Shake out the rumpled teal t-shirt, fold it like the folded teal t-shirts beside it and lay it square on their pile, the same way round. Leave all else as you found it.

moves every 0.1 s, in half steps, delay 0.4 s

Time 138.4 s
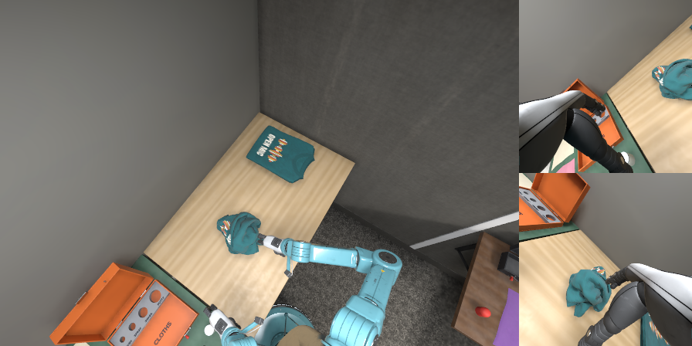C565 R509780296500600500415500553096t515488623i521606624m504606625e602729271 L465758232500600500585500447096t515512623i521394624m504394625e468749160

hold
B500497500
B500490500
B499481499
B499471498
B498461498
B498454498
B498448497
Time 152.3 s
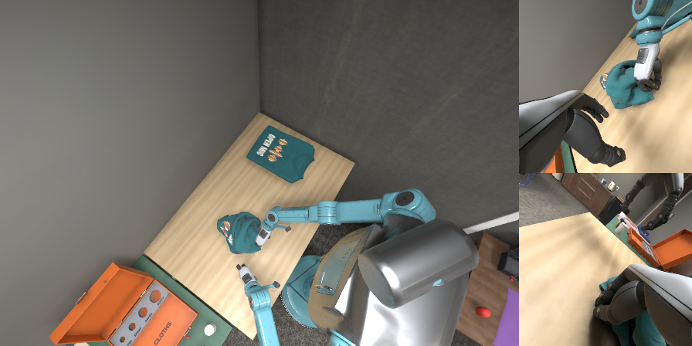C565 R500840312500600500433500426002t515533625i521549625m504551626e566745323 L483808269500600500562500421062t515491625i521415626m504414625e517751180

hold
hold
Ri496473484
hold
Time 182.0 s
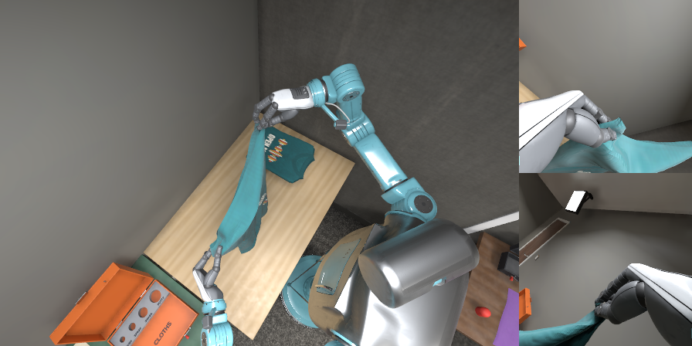C565 R501631349434573485428432484000t513535625i521548625m502552625e578677375 L467687280541483590584469456000t516460625i522449626m504454625e492684159

R508524510474520493500t508544476 L496474500479498519500
R509526512474520493500 L494472500479498521500
R511526513474520493500i496473484 L494472500479498521500m502513492
R511526513474520495500 L494472500481496519500
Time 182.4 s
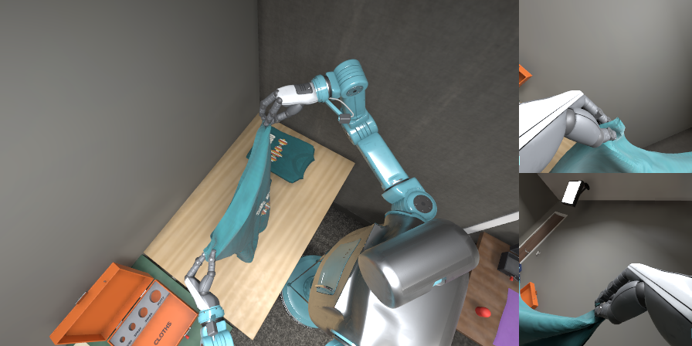C565 R505636355438576483424436492000t513535625i521548625m502552625e582679378 L464679277533498594592480467000t516460625i522449626m504454625e495683156

R510526510474520495500 L494472500481496519500
R510526510474520493500 L496472500479498521500
R510526510476518493500 L496472500479498521500
R509526512476518493500 L494472502479496519500
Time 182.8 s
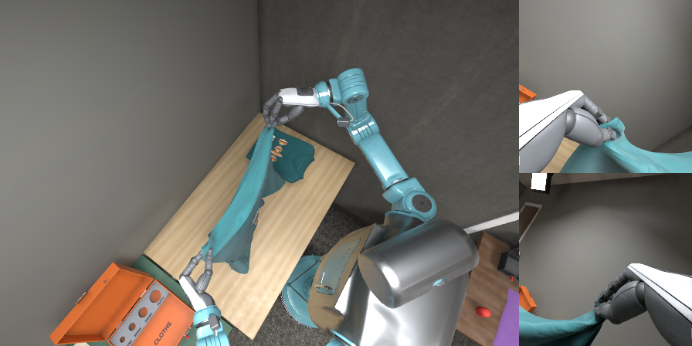C565 R507642357439576478421441516000t513535625i521548625m502552625e586683380 L463675277531518593595488471000t516460625i522449626m504454625e494679157

R509526512474520493500 L496472502479496519500
R511526513474520493500 L496474502479496521500
R512526511474520493500 L496472500481496521500
R510526510474520495500 L496472500479496519500
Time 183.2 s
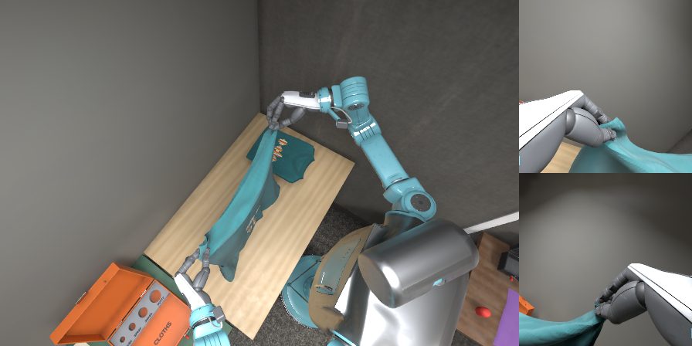C565 R509647359439574472422450538000t513535625i521548625m502552625e589687381 L461669276525536590596498474000t516460625i522449626m504455625e493674160

R510526510474520495500 L496472502479498519500
R511526513474520493500 L496474502479498521500
R509524512476518493500 L496476502481498519500
R506516506486512495500 L498484500487498511500
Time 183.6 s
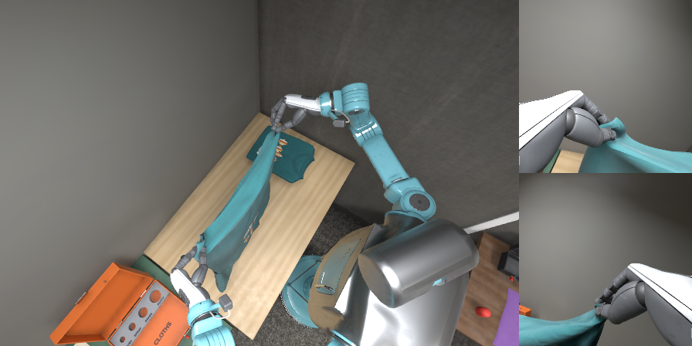C565 R511653361438571468427463558000t512535625i521547625m502552625e592690382 L460664277516552584597509476000t516460625i522449626m504455625e492667163

hold
hold
R500498500
hold
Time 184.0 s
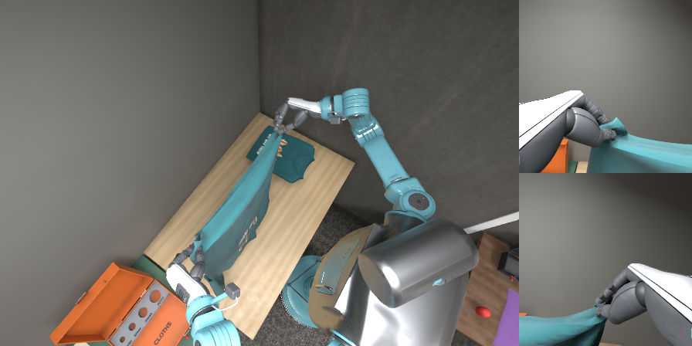C565 R513658364436568464435478573000t512535625i521547625m502552625e595693383 L459659276506566575595519476000t515460625i522449626m504455625e492661167

hold
hold
hold
hold
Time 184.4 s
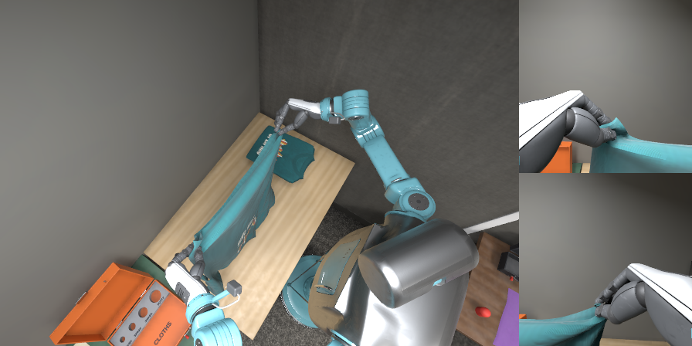C565 R513659364436567464437480575000t512535625i521547625m502552625e595693383 L458659276505568574595520476000t515460625i522449626m504455625e492660168

Ri496473484
hold
hold
hold
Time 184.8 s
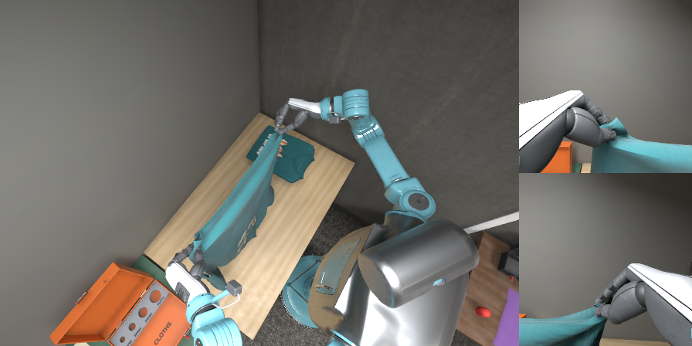C565 R513659364436567464437480575000t512535625i521547625m502552625e595693383 L458659276505568574595520476000t515460625i522449626m504455625e492660168

hold
hold
hold
hold
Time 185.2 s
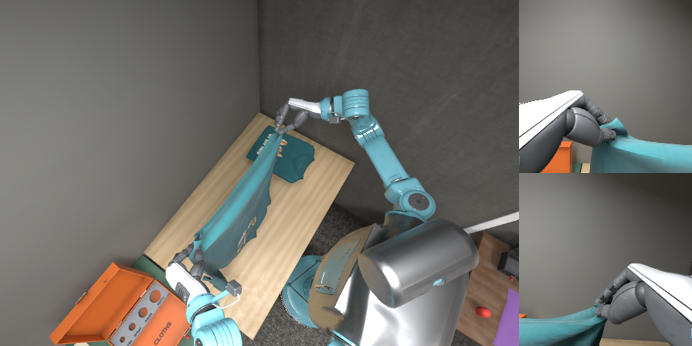C565 R513659364436567464437480575000t512535625i521547625m502552625e595693383 L458659276505567574595520476000t515460625i522449626m504455625e492660168

hold
hold
hold
hold
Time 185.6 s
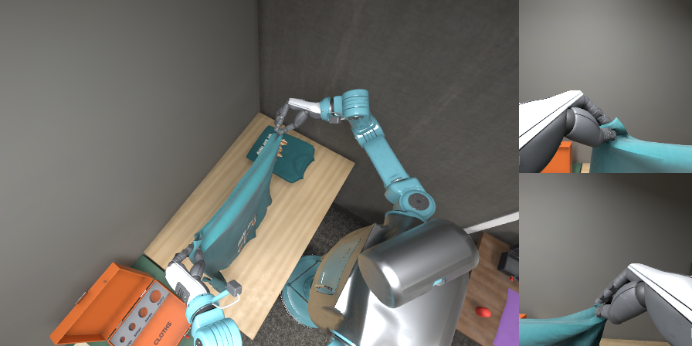C565 R513659364436567464437480575000t512535625i521547625m502552625e595693383 L458659276505567574595520476000t515460625i522449626m504455625e492660168

hold
hold
hold
hold
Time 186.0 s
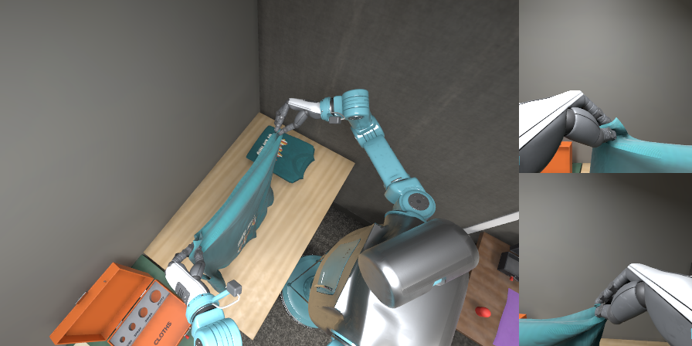C565 R513659364436567464437480575000t512535625i521547625m502552625e595693383 L458659276505567574595520476000t515460625i522449626m504455625e492660168

hold
hold
hold
hold
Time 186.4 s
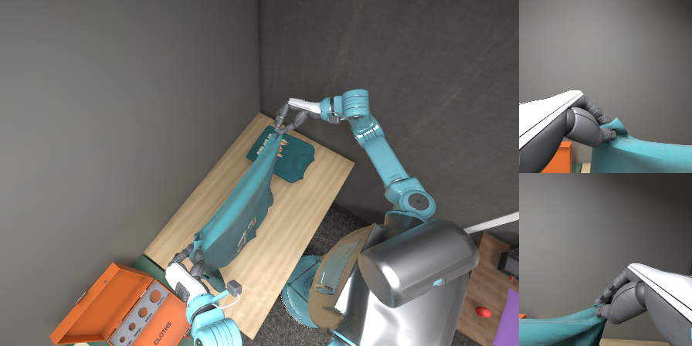C565 R513659364436567464437480575000t512535625i521547625m502552625e595693383 L458659276505567574595520476000t515460625i522449626m504455625e492660168

hold
hold
hold
hold
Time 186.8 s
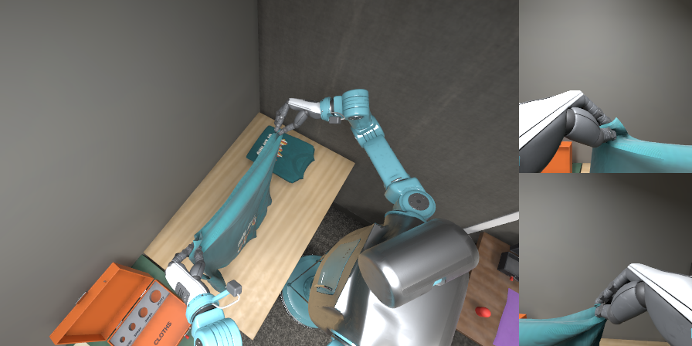C565 R513659364436567464437480575000t512535625i521547625m502552625e595693383 L458659276505567574595520476000t515460625i522449626m504455625e492660168

hold
hold
hold
hold
